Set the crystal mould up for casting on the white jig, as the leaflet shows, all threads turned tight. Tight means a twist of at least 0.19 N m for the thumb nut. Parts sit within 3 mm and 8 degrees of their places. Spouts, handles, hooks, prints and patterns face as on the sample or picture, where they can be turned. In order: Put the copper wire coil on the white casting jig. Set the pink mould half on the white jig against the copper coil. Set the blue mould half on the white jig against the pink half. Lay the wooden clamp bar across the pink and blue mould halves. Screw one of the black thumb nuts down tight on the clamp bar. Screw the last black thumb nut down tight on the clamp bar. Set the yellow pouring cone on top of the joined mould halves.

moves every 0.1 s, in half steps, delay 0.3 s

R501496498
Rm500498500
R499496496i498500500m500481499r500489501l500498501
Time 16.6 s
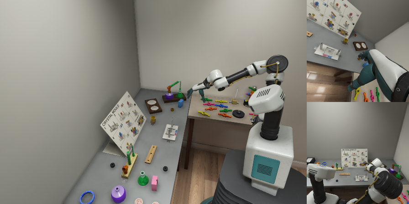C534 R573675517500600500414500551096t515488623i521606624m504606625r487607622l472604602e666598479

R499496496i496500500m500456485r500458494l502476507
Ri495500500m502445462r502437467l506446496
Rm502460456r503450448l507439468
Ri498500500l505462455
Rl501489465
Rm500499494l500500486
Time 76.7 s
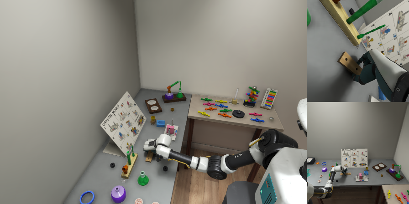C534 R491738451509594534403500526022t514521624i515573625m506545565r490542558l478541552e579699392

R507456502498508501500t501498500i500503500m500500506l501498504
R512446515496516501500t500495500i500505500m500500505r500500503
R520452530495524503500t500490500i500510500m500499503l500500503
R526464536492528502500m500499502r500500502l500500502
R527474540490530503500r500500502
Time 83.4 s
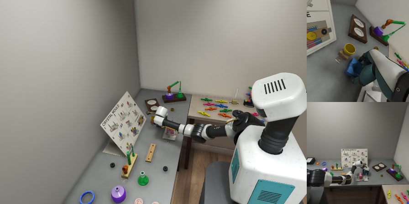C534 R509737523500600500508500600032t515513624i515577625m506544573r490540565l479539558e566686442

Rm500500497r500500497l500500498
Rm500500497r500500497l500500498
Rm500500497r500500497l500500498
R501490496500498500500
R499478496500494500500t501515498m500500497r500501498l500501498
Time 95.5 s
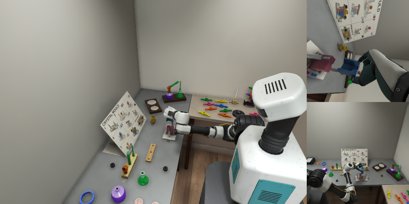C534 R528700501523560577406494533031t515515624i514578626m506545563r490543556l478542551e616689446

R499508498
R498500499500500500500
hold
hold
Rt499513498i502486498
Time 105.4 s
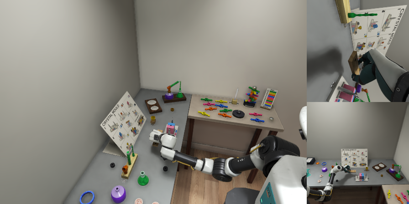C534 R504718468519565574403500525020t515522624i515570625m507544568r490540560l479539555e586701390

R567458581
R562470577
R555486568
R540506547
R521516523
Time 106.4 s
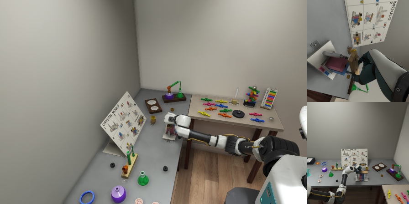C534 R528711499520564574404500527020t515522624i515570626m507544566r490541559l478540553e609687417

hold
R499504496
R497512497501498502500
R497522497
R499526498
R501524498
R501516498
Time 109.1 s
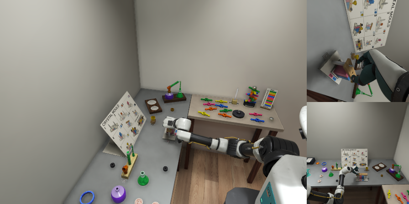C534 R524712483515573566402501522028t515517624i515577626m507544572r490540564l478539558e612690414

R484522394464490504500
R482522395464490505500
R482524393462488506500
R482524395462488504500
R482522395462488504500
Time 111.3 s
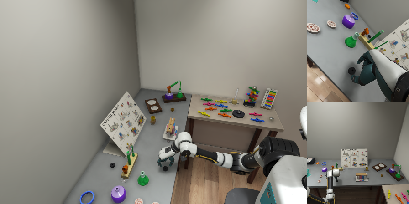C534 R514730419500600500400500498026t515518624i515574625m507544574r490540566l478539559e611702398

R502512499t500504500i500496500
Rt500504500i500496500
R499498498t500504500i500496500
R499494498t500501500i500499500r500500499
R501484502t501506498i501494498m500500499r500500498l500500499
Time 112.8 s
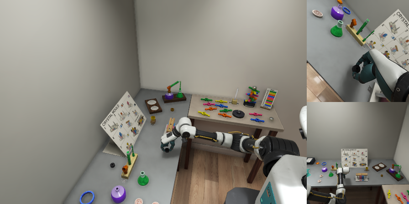C534 R518723447500600499400500496012t515528624i515566625m507544567r490540560l479540554e616684419

R516452599
R517456595
R515464587500498500500m500501499r499501499l500501499
R510482561
R507498535
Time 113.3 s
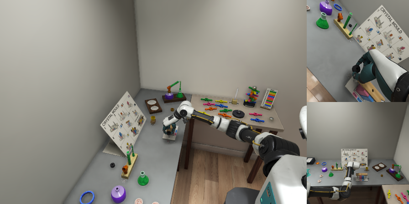C534 R523710476500600500400500494012t515528624i515566625m507544563r490541557l478541551e609669431

R506504515r500501499
R503502503
R501500498
hold
hold
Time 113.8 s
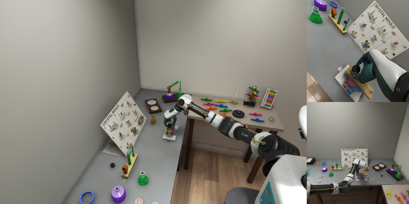C534 R524709486500600499400500493013t515528624i515566625m507545563r490542556l478542551e602667431

R501502496502498501500
R503508495
R503512495
R501514496
R501514496
R501512498
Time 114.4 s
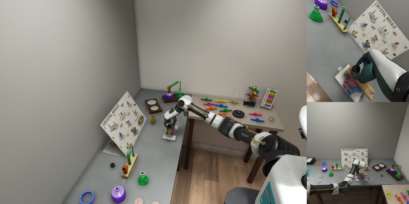C534 R524712486500600500400500492013t515528624i515566625m507545563r490543556l478542551e602668431

R503506497
hold
hold
hold
R501500498500514500500
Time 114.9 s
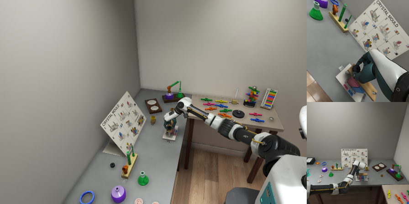C534 R524714486500600500400500492012t515528624i515566625m507545563r490543556l478542551e601669430

R501500498500532500500
R501498498500554500500
R501498498500570500500
R501500498500580500500
R501500498501584502500
R501498498501586502500
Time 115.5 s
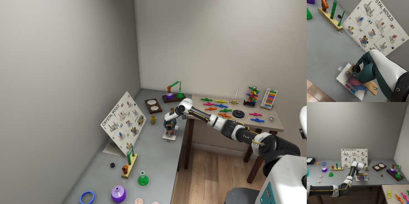C534 R524714486500600500402500519012t515528624i515566625m507545563r490543556l478542551e609671429

R501500498500594500500
R501500498500606500500
R501498498500608500500
R501498498500602500500t500511497
R497498495499574498500t500505499i501495499
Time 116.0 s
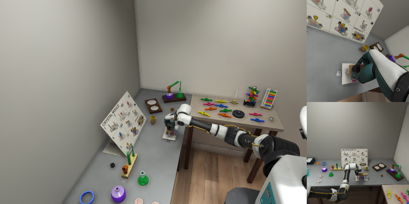C534 R524714486499600500443499582012t516528624i515566625m507545563r490543556l478542551e603682421

R490496494t500499500i500501500
R496496486501502498500t501497500i500503500
R508498475502488499500t502497500i500503500
R522498475500482500500
R533498483498480501500
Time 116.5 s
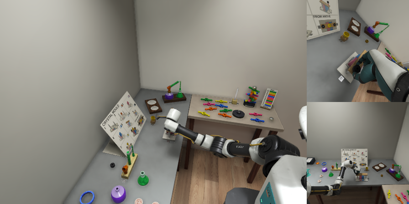C534 R523714485500600500500500600015t514527624i515568625m507545563r490543556l478542551e587686413

R535498484498480501500i500491499
R530498482500478500500i501489499
R515496479500478500500i501489499
R503496479499480498500i501492499
R489496480498480501500i501495499
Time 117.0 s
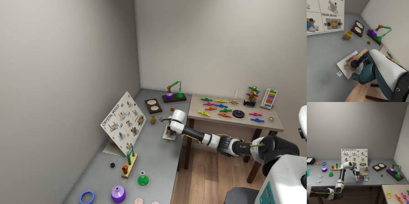C534 R529715482500600501483499599020t515524624i514575626m507545563r490543556l478542551e603686417

R480496480498480501500
R473496484500478500500i501501500
R469498492500478500500i501504501
R471500500500480500500i500506501
R479500508500480500500i500508501
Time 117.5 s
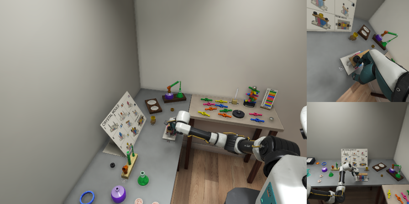C534 R529714477500600500468500595014t515524624i516563624m507545563r490543556l478542551e608686418

R490498515500480500500i500507501
R501494520500480500500t500499500i499503501m500499502r500499502l500499501
R512494522500480500500
R523496525500480500500l500500501
R536496526502480499500t500499500
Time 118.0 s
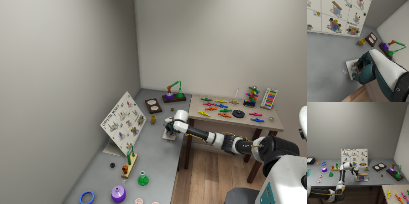C534 R523715478500600500449500586017t515524624i517569625m507545563r490542556l478542551e605684419

R544498524502482499500i498497499l501500501
R540498512500482500500i498491499
R535498501500480500500i500489499
R522496490500480500500i501491499
R512496482500480500500
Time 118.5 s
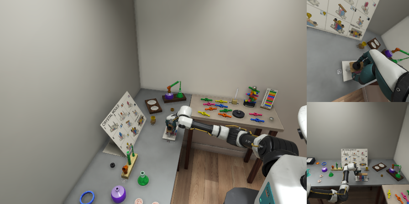C534 R529715485500600501434499575022t515523624i514577626m507544565r490542558l478541552e617675427

R502496477500480500500i501501500m500500502r500500502l500499501
R493496473498480501500
R483496469498480501500
R476498471500478500500i500507501
R473500482500478500500i500509501
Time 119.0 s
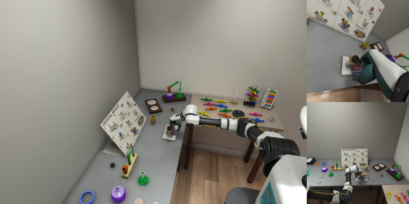C534 R534715482500600501422499563016t515523624i515566624m507544566r490541559l478540553e626665431

R474500495500480500500i500509501
R481500507500480500500i500508501
R490498515500480500500i499506501
R497496526500480500500i499501501
R504496532500480500500i499500500
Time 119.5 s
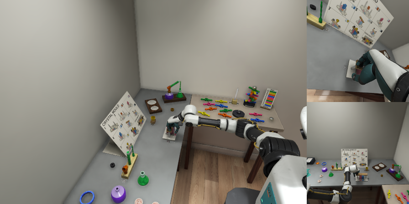C534 R528715478500600501412499547019t515523624i516571625m507544566r490541560l478540553e621670430

R512496538502480499500i499497500
R521498538501480498500i499494499
R525498531499480498500i499490499
R526496518500480500500i500489499
R524496504500480500500i501490499
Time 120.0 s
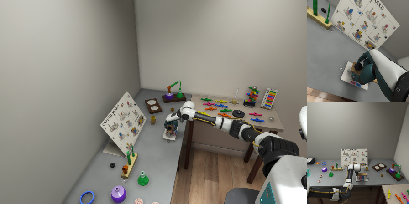C534 R527715486500600501405499530023t515523624i515579626m507544566r490541560l478540553e615668431

R521494492502480499500
R515496479500482500500i501496499
R511496470500480500500
R501498465500480500500i501500500
R495498464500478500500i500504501
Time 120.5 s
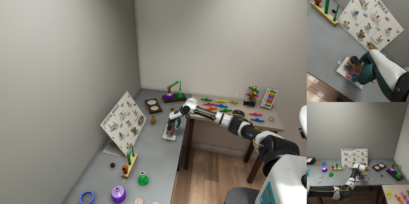C534 R533715489500600501401500512018t515523624i515567625m507544566r490541560l478540553e617664433

R488500470499478498500i500507501
R482500480499480498500i500508501
R480498493500480500500i500508501
R481498507500480500500i499507501
R486496508500486500500i499505501
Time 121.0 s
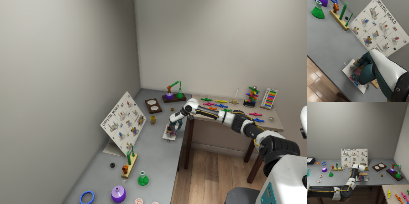C534 R533715483500600501400500496016t515523624i516564624m507544566r490541560l478540553e618663433

Ri498505501
hold
hold
Ri499499500
Ri499498500
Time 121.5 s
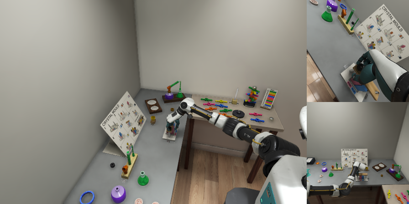C534 R529715482500600500402500482020t515523624i516573625m507544566r490541560l478540553e607667431

R497498511500500500500i499497500
R492498525i499497500
R495498535501500498500i499495499
R502498539i499492499
R513498534i500489499
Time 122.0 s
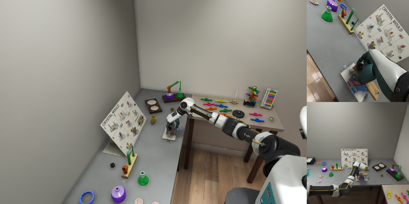C534 R528715484499600500402499481022t515523624i515575626m507544566r490541560l478540553e603667431

R520496522i501489499
R525496510i501491498
R528494497
R524494481
R519494470i500501500
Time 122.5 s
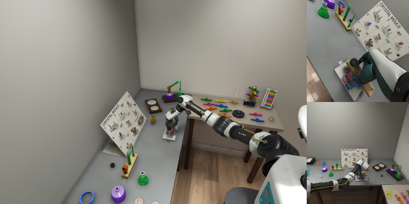C534 R528715491500600500402500481019t515523624i514571626m507544566r490541560l478540553e594664431

R511488470i500502501
R503476479i500505501
R484474488i500506501
R466484490i500506501
R456494489m500500502r500499501l501500501
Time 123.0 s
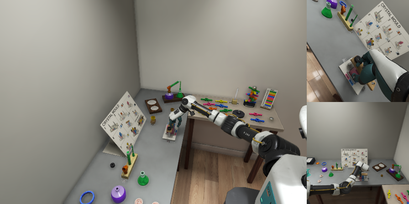C534 R534714488501600501402501482016t515523624i515565624m507544566r490541560l478540553e607664433

R456496489m500500505r500500502
R471500491m500500505r500500502l500500502
R488508495t500502500i500499500m499500506r500499506l500499506
R501514498t500511500i500489500r500499505
R503514497
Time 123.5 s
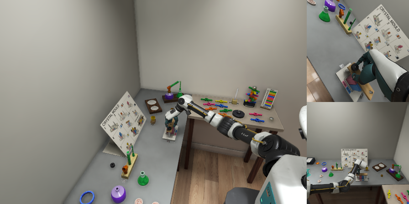C534 R524712486500600500402501482019t515523624i515571625m507543570r490541561l479540554e597667430

R503508495t500505499i500495499m500500499l501500500
Rt502522492i503479491m500500497r500500497l501501498
Rt505537483i507465482l501500497
Rt506540480i508461479m500500497r500500497
Rt506542479i508460478m500500497r500500497l500500497
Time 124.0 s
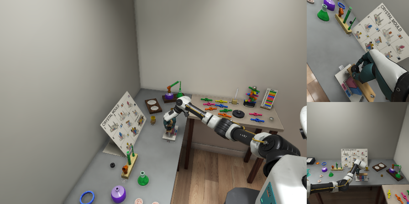C534 R524714486500600501402500482013t515527624i515567626m506543574r490540566l479539559e596667430

Ri508460479m500500497r500500497
Rm500500497r500500497l501501498
Rt506540480m500500497r500500497l501501498
hold
Rt504528489i505472489l500500499
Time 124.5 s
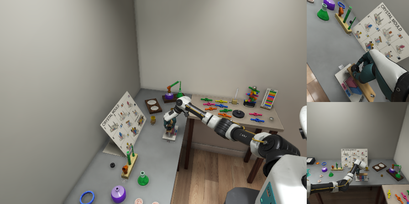C534 R524714486500600501402501482010t514529623i515566625m506544569r490540561l479539555e596667430

R500502494t501507498i501493498m500500501r500500501l500500501
Rt500499500i500502500
Rt500497500i500504500
R501498496t500493500i500506500m500500502r500500501l500499501
R502492499t501492500i500507500m500499503r500500502l500499502
R502482501502500499500t501494501i500503501m500500505l500499504
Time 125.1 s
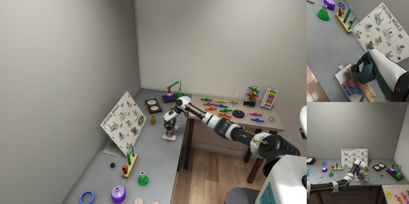C534 R524714486500600501402501482014t514527624i515568625m506544567r490540560l479540554e596667430

R502474501t501498501m500500504r500500502
R501472498t500501500m500501503r500500502
R502480493i500499500r500500502l500500502
R502488491499498502500t500501500m500500501r500500502
R502494491m500500501r500500502
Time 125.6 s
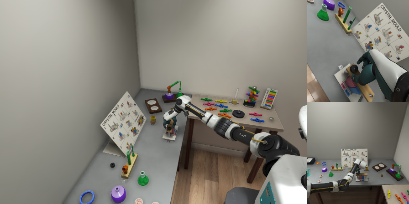C534 R524712487501600501402501482024t515519624i515574626m506543572r490540563l478539558e596666430

hold
hold
hold
R503498495500502500500
R505502495
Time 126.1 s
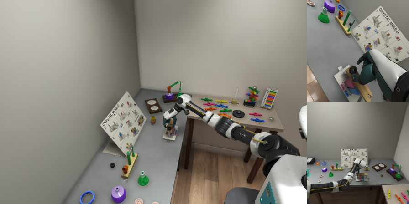C534 R524710486500600501402500481023t515520624i515574626m506543574r491540565l478539560e597666431

R505508495498502499500
R503512495t500506500i500493500
R501516496t500512500i500487500
R503516497t500512500i500487500
R503508497t501503499i501495498
Rt502520493i504480492m500500498r500501498l501500498
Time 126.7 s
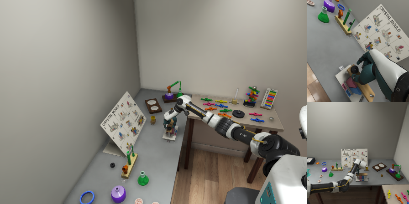C534 R524713485500600499402500482018t515523624i515570626m506543574r491540565l478539560e597667430

R503506497t504535484i507465482m500500497r500500497
Rt506541479i508459477m500500497l501500497
Rt505540480i507460478m500500497r499500497
Rt505541480i508459478m500500497l501500497
Rt505540480m500500497r500500497
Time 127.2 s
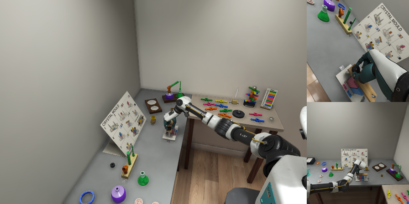C534 R524714485500600499402500482011t515528624i516566625m506544572r491540563l479539558e596667430

Rm500500497r500501497l500500498
Rm500500497l500500498
R502502499502506499500m500500497r500501497l500500498
R502502499502518499500
R502502499500534500500t504540480m500501498r500501498l500501498
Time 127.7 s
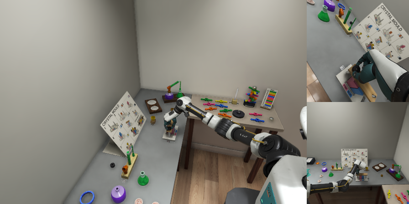C534 R524714485500600499402500482010t516529624i515566625m507544567r490541559l479539554e597667430

R502502499500550500500
R501502498500558500500
R501502498500562500500m500501499r499502499l500501499
R502502499500562500500
R502502499500562500500
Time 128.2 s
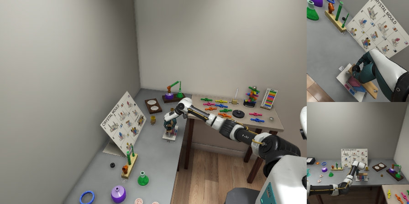C534 R524714485500600500400500503011t516529624i515566625m507545564r490542556l478540552e604670430

R504502499499562498500
R504502499499562498500
R504502499501562498500
R504502499501564498500
R504502499499564498500
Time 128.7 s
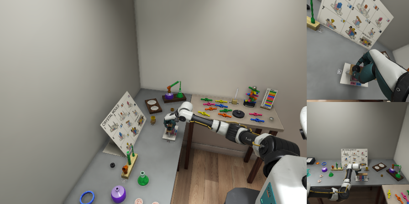C534 R524714485500600499419500559011t516530623i515566625m507546563r490543556l478541551e610676426

R506502498500562500500
R506502498501562498500
R506502498499564498500
R506502498499564498500
R506502498499564498500
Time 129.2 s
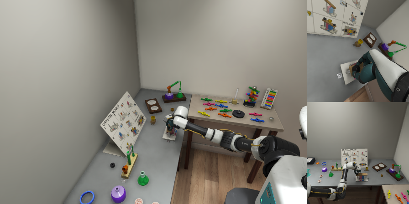C534 R524714485499600500461500592011t516530623i515566625m507546563r490543556l478541551e599685418

R507502496499562498500
R507502496499562498500
R507502496499564498500
R509502495499564496500
R509502495499564496500
